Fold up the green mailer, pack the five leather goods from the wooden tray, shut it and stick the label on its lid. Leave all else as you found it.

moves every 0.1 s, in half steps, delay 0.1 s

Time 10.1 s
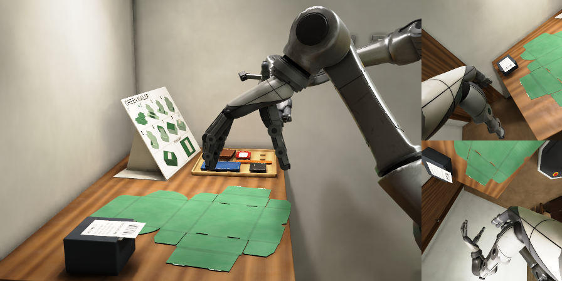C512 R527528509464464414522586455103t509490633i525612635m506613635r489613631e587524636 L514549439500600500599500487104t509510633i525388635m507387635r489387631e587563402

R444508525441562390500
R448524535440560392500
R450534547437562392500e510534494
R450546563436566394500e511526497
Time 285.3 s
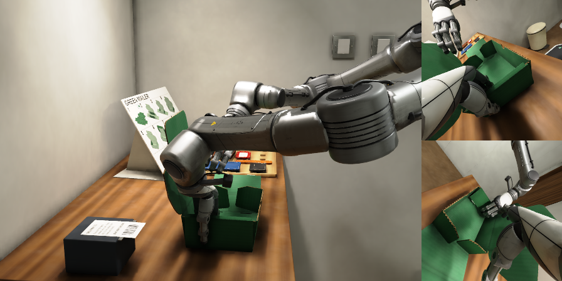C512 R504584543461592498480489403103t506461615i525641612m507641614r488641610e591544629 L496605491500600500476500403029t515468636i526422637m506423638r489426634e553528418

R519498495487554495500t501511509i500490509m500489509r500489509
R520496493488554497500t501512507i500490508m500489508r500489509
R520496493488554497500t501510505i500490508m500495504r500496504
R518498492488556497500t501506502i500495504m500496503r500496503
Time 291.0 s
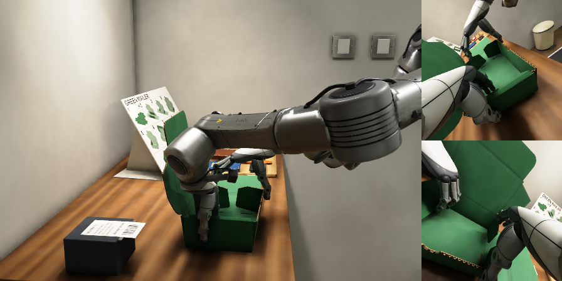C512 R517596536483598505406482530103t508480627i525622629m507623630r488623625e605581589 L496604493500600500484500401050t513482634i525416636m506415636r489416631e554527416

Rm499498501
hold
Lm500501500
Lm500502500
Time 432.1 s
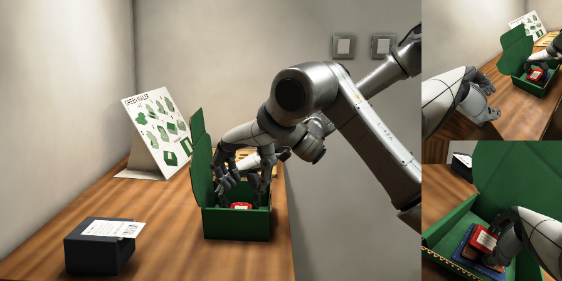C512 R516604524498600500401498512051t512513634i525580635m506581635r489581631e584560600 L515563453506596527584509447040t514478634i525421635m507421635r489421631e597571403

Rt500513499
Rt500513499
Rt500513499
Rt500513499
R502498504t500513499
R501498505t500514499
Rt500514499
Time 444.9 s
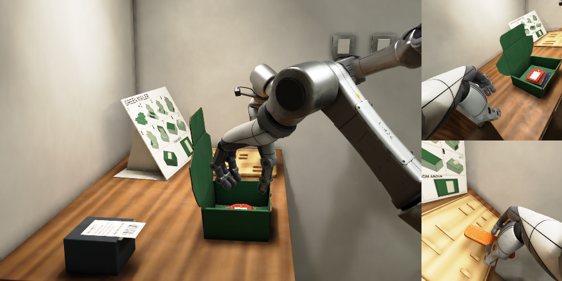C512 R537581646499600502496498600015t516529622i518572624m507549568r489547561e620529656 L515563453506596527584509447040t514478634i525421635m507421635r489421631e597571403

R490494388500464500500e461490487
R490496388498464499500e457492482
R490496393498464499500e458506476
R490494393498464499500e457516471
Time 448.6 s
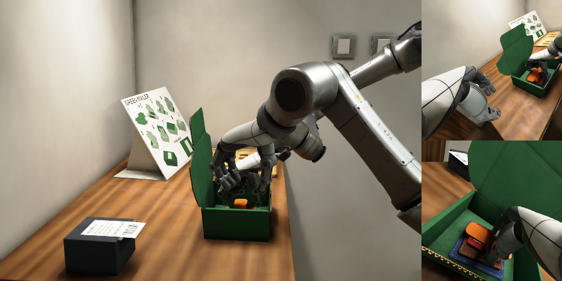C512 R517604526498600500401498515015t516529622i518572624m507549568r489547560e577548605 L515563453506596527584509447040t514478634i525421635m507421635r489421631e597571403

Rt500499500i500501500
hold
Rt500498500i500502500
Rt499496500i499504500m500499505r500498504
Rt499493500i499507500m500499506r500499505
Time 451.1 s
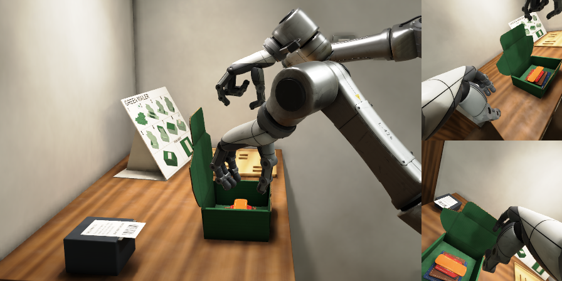C512 R514538533488599501402487512029t514519622i517583624m507547581r489544571e568514613 L515563453506596527584509447040t514478634i525421635m507421635r489421631e597571403

R381470498497500485500
R408478500498500487500e477466452
R458488501e490478478
Re499496497
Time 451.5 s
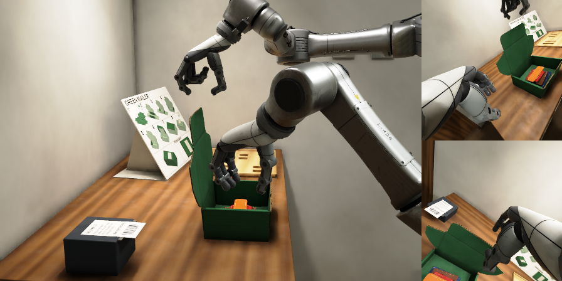C512 R491531533501600500401501512029t514519622i517583624m507547581r489544571e562505603 L515563453506596527584509447040t514478634i525421635m507421635r489421631e597571403

R504498505
hold
Rt500500501i500501502
Rt499495506i501508507m499501512r500499506
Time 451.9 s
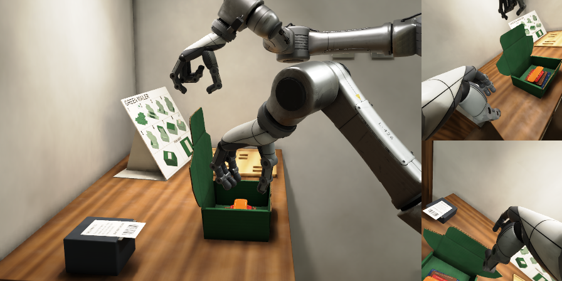C512 R490531533500600500401500512029t514519622i517583624m507547581r489544571e562504603 L515563453506596527584509447040t514478634i525421635m507421635r489421631e597571403

Rt497485511i503519511m498510533r499502528
Rt495476509i506524508m499540548r498523552
Rt496479504m500555539r498562550
Ri505506501m501545518r500560528
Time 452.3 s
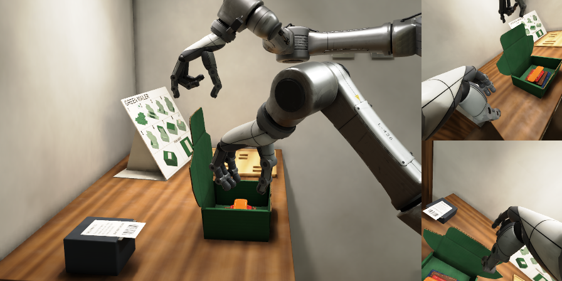C512 R490531532500600500401500512062t511503633i520604635m505560618r488546604e562504603 L515563453506596527584509447040t514478634i525421635m507421635r489421631e597571403

Rt499494499i503503500m501525502r502542505
Rm501513500r501517499
hold
hold
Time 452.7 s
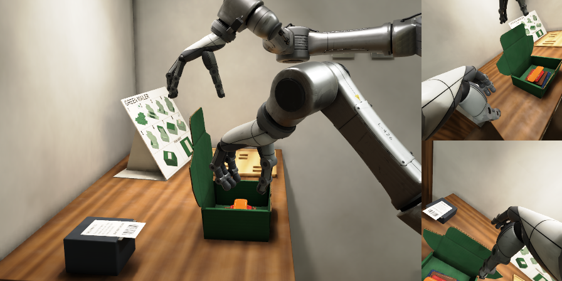C512 R490531533500600500401500512103t509490633i525612635m506609635r489611632e562504603 L515563453506596527584509447040t514478634i525421635m507421635r489421631e597571403

R504536500t501504501i500497501m500494500r500496500 L508510526495522504500t500498500i500501500m500501500r500501500
R504572500t501508501i500494501m500490500r500493500 L514522552492544509500
R502572501t502510500i500491500m500489499r500490500 L514526564491550508500t500499500
R501546503t502510500i500491499m500490500r500490500 L514524564491550508500
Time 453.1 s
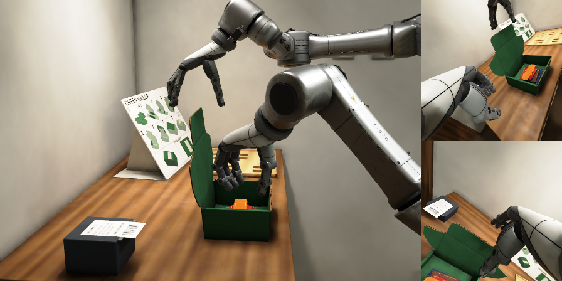C512 R490539532500600500401500512096t509494634i525608636m507606636r488608632e563509603 L516566458507597523575510434038t514476634i525422635m507422635r489421631e596571403

R503520502t502510500i500491499m500490500r500490500 L516526560491550511500e472496521
Rt502510500i500491500m500490500r500490500 L519526559491552511500e472498525
Rt502510500i500490500m500489500r500490500 L519524559492552509500e468494528
Rt502510500i500490500m500489500r500489500 L516524560492550509500
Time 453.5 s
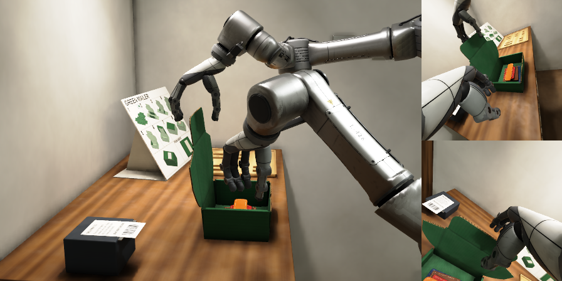C512 R490545532500600500401500512070t512508634i525595635m507592635r488595632e563513603 L519572471507599512544508411038t514476634i525422635m507422635r489421631e590570407

Rt502511500i500490500m500489500r500489500 L516526560490550510500
Rt502510500i500490500m500495500r500494500 L516528560490548510500
Rt500502500i500495500m500496500r500495500 L516538560492544509500
Rt500502500i500495500r500496500 L515548557494536506500
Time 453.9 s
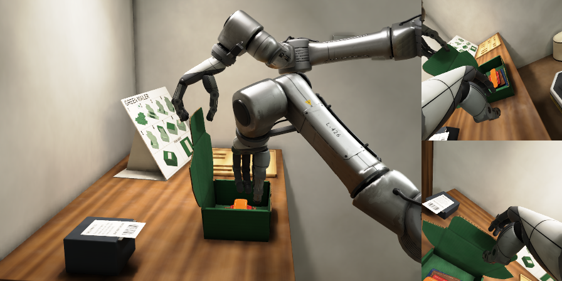C512 R490545532500600500401500512044t514521634i525582635m507580635r489582632e563513603 L522578483503600503507503400038t514476634i525422635m507422635r489421631e583568412

Ri500498500m500499500 L512546544496522502500
Rt501514498i500492499m500496499 L507538527499508502500
Rt500501500i500499500m500499500 L505530512
Rt500505500i500497500m500498500 L503524502
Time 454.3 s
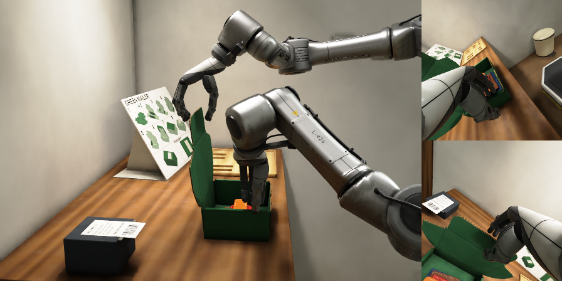C512 R490545532500600500401500512035t514525634i525576635m507577635r489578632e563513603 L524588492500600499489499401038t514476634i525422635m507422635r489421631e581569418

Rt499495501i500503501m500502501 L503518499
Ri500502500 L503514499
L501514498
Lm500499503
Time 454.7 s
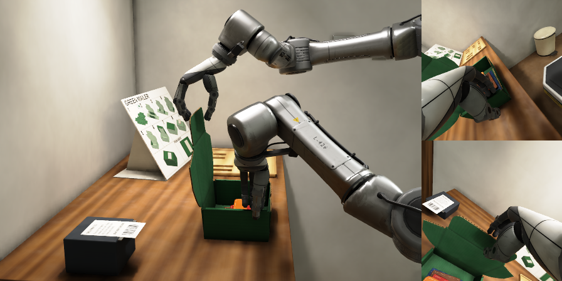C512 R490545533500600500401500512035t514525634i525577636m507577636r489578632e563513603 L524591493499600501489500401037t514476634i525423635m507423633r489421631e583570418

hold
Lm500497504
hold
Lm499496504
R499500497
Lm499495504
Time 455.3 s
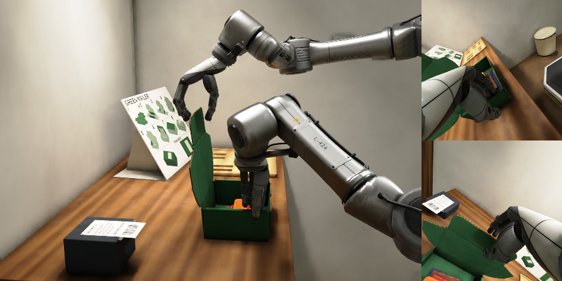C512 R490545533500600500401500512037t514524634i525577635m507578636r489578632e563513603 L524591493499600501489501401037t514476634i525423635m507424634r489421631e583570418

Lm500495505
Lm500494505
hold
Lm499493504
Rt501504500i500497500m500496499r500495500
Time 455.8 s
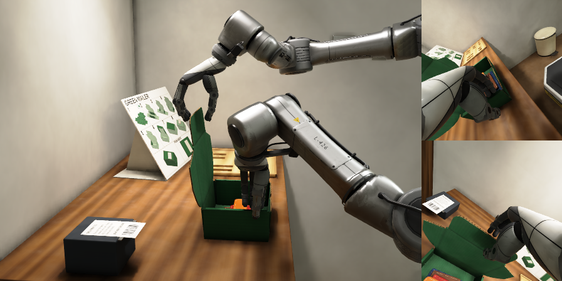C512 R490545532500600500401500512037t514524634i525577635m507578636r489578632e563513603 L524591493499600502489501401037t514476634i525422635m507424635r489421631e583570418

Rt501505500i500496500m500494499r500494500 Lm499492504
Rt501505500i500496500r500494500
Rt501504500i500496500m500496500r500494500 Lm500492504
Rt501504500i500496500m500496500r500494500 Lm500491504
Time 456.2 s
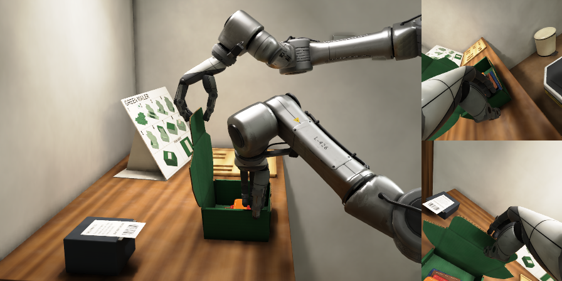C512 R490545532500600500401500512027t515529634i525573635m507572635r489572632e563513603 L524591493499600502489501401037t514476634i525422635m506424635r489421631e583570418

Rt501504500i500496500m500496500r500494499
Rt501504500i500496500m500496500r500494499
Rt501504500i500495500m500496500r500494500 Lm499490504
Rt501504500i500495500m500496500
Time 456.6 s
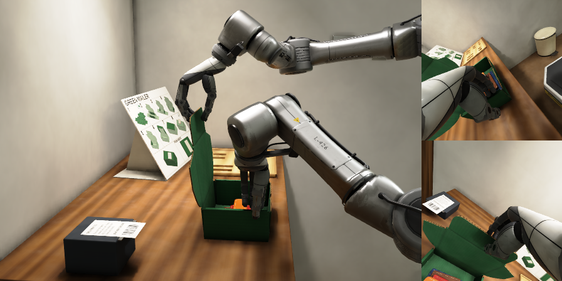C512 R490545532500600500401500512017t516534634i525568635m506567635r489564631e563513603 L524591493499600502489501401037t514476634i525422635m507424635r489421631e583570418

Rt501504500i500495500m500496500r500495500
Rt501504500i500495500m500496500r500494500
Rt501504500i500495500m500496500
Rt501504500i500495500m500496500
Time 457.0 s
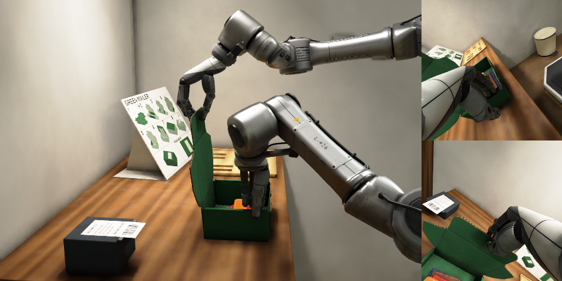C512 R490545532500600500401500512006t517539634i525561635m506562635r489557632e563513603 L524591493499600502489501401037t514476634i525422635m506423635r489421631e583570418

Rt500499500i500495500m500496500r500499499 Lm500490505
Ri500496500m500495500
Rt501506499i500498499m500500499r500498499
Rt502517495i498493496m500499498
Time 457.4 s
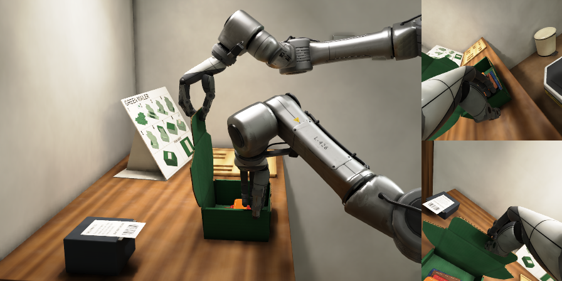C512 R490545532500600500401500512001t517538634i525556636m507556635r489556631e563513603 L524591493499600502489501401037t514476634i525422635m507423635r489421631e583570418

Rt503525490i497489494m500496497r500497499 Lm499490504
Rt502524490i497487494r500495498
R500498500t502523490m499494497
R517498498500500504500t502523490r501494497
R545496494501500514500t502523490 Lm499489504
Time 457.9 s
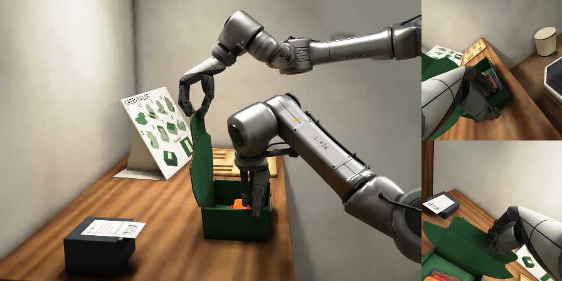C512 R490545532500600500401500512000t517543634i523556635m507557634r488557632e563513603 L524591493499600502489502401037t514476634i525422635m506423635r489421631e583570418

R558500492502502524500t502523490
R549504496504502533500t501523490r500495498e516526525
R538512494505500540500t501523491m500495498e516530521
R534520497507500548500t501523491e519544515 L501516498
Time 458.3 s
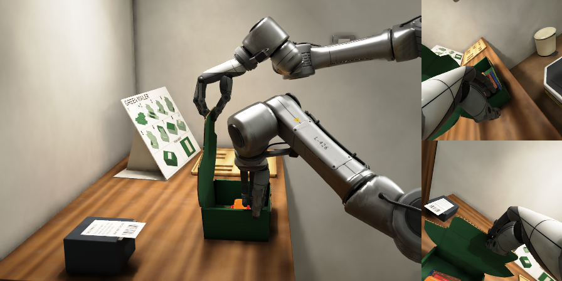C512 R499545531483599502402483512000t517543634i523556635m506557634r489557631e566517608 L524591493499600502489501401037t514476634i525422635m506423635r489421631e583570418

R533530496507502552500t501523491e520554509
R530542496507502552500t501522490e520558505 Lm500489504
R523554497508500551500t502523490r500496498e521560500
R514564499508500551500t502522490e522564494
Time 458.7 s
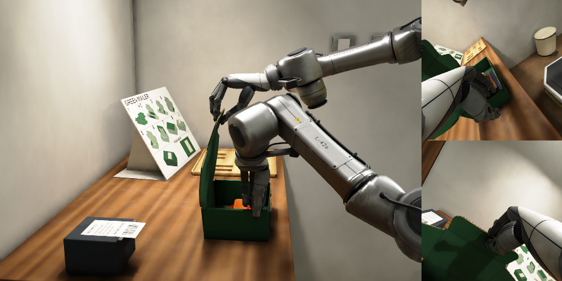C512 R505547530447584506416446511000t518544634i524557635m506558634r489558632e570526611 L524591493499600501489501401038t514476634i525422635m506422635r489421631e583570418

R507568500506500550500t502522490e520560489
R503562499506500550500t502523490r500497499e516552484
R500554500505500547500t503524490r500498499e512546479 Lm500489504
R496548500506500538500t503524490e509538477
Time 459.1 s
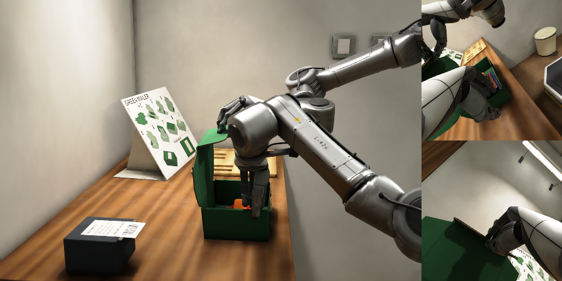C512 R507556530419557510443418508000t517543634i524557635m506559634r489557631e573537609 L524591493499600501489501401038t514476634i525422635m506422635r489421631e583570418

R493542500505500528500t503524489e507528481
R490536501502500520500t503524490m500491497
R493528500503500511500t503524490
Rt503524490m500491497
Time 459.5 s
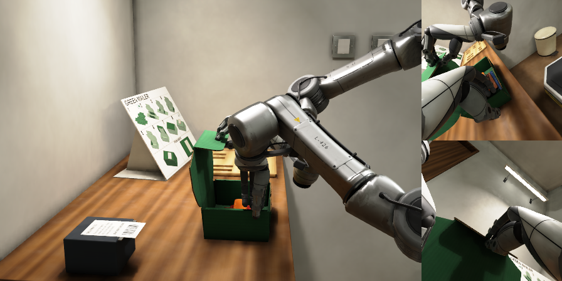C512 R506561530406533512467406505001t517543634i524559636m506561635r489558631e575543605 L524591493499600501489501401038t514476634i525422635m506422635r489421631e583570418

Rt503524489
Rt503524489
Rt503524489
Rt503524489
Rt503524489
Rt501512495i499492497m500495498r500498499 Lt500501500i500499500m501487504r500499500
Rt500500501i500499500m500499500r500499500
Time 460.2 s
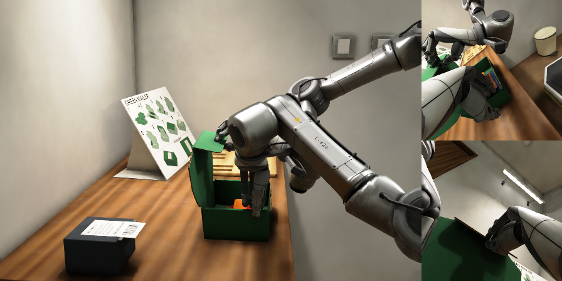C512 R505562530405530512470405504001t517543634i524559636m507561635r489559632e575544604 L524591493499600501489501401038t514476634i525422635m506422635r489421631e583570418

Rt500499500i500501500m500501500r500501500
Lm500487504
Rt500501499i500500499m500500499r500501499 Lm500486504
R500504500t500500499m500500499
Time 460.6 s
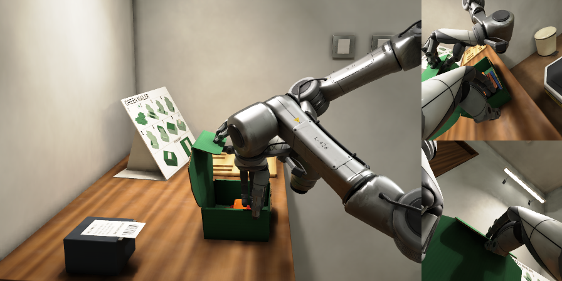C512 R505563530406532512468405504007t517540634i524563636m507564636r489561632e575544604 L524591493499600501489501401039t514477634i525422635m507422635r489421631e583570418

Rt499496499i499503499m500504499r500505500
Rt499491499i500508499m500508499r500511500
Rt498489500i500512499m499512500r500508499 Lm500486504
Rt498489501i501514499m499511501r500513499
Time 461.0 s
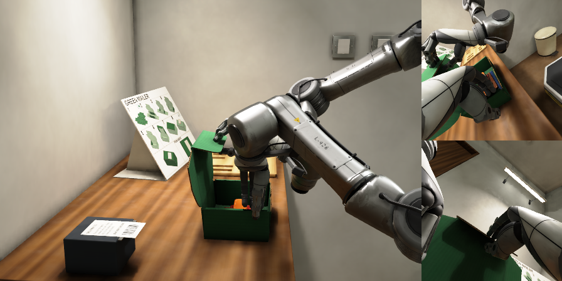C512 R505563530406532512468405504020t516534633i524570635m507571635r489569631e575544604 L524591492499600501489501401039t514477634i525422635m507421635r489421631e583570418

Rt498491501i501513499m500511500r500509500 Lm499486504
Ri501507500m500505500r500509500 Lm499486505
Ri501499501r500505500
Ri500496501m500499500
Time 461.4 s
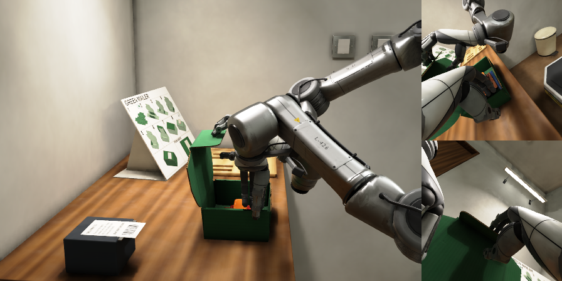C512 R505563530406533512468405504043t514523634i525584635m506583635r489582631e575544604 L524591492499600501489501401039t514477634i525422635m506421635r489421631e583570418

R503494502499500497500i500495501r500499500
R512480500498500492500m500498500r500497500
R527464497498500487500i500496500m500498500
R549452496497500485500i500496499m500498500
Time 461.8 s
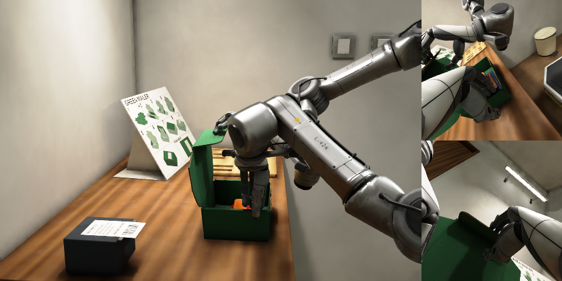C512 R507561529408536512464407505042t514523634i525580636m506581635r489581631e575544605 L524591492499600502489501401039t514477634i525422635m506421635r489421631e583570418

R559438494498500480500m500498500e509502517 L499496486e498498499
R554428494496500470500 L495462460497498498500m500485504
R547442515490496462500i500501500 L487436451499490495500
R543472550481488461500i500502500 L473426455504474489500m500507498
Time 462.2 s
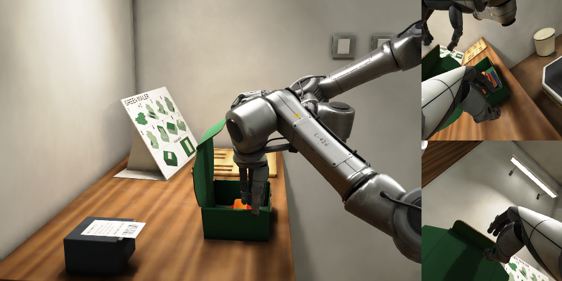C512 R518548529417554510446416507039t514523634i525577635m506579635r489580631e576543609 L523586487500600501491501400046t514477634i525422635m506408639r489421631e583569416

R541498577474482462500e563478615 L463436472508460482500m500513497
R538508586472482461500e577462627 L458452489510454478500m500511497
R531510587472482461500e588448624 L454462496511450476500m500505498
R524510583470482460500e598436619 L453466494513448477500m500502499
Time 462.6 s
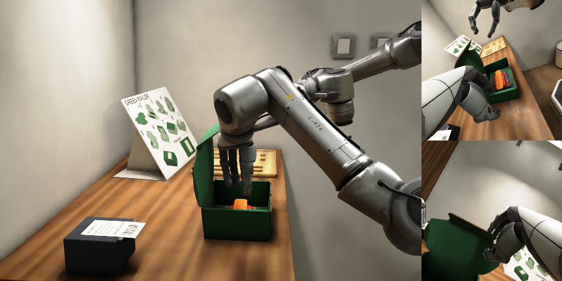C512 R527549544437577488422438512040t514523634i525579635m506579635r489580631e587538630 L515573482513599510521507402040t514477634i525422635m506420636r489421631e579564414

R503510578470484460500e593424602 L453466494513448477500
R471510574469488461500e575418578 L456468493513448477500
R441510570468492463500 L456468493513448477500
R422508563470494464500 L455468495512448479500
